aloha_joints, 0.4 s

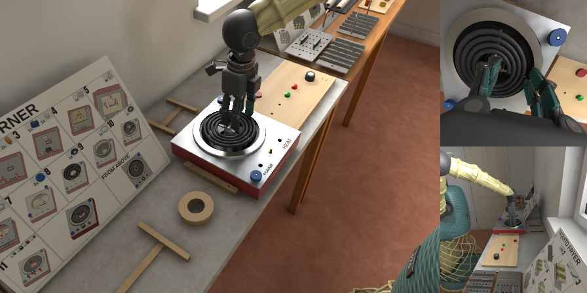R joints 139 34 40 113 -57 -62 53, 669 -164 88, -1 1 -100, -1 -100 -1, 57. Torso joints 465. Camera 355 396 664, 37 -57 -74, -83 -56 1
[2.420, 0.594, 0.690, 1.978, -0.992, -1.080, 0.928, 0.51, 0.465]

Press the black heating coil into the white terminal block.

[2.413, 0.592, 0.690, 1.979, -0.998, -1.075, 0.932, 0.65, 0.466]
